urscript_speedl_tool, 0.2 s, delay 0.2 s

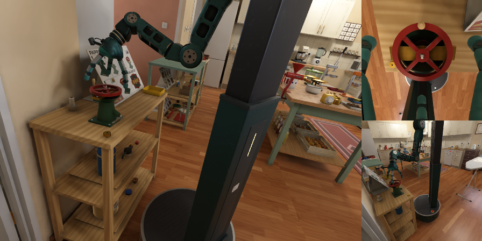R -274 240 805, -16 99 1, 69 11 72, 148, tips 0 -84 153, 73 42 152, -73 42 152. Base. Camera 438, 7 43 90, 99 -15 0

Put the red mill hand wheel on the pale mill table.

speedl(in_tool([0.000, -0.002, 0.083, -0.08, -0.13, 0.00]), a=5)
rq_move(0)
set_thumb([0.000, 0.000, 0.000])
set_index([0.000, 0.000, 0.000])
set_middle([0.000, 0.000, 0.000])
set_base([0.000, 0.000, 0.00])
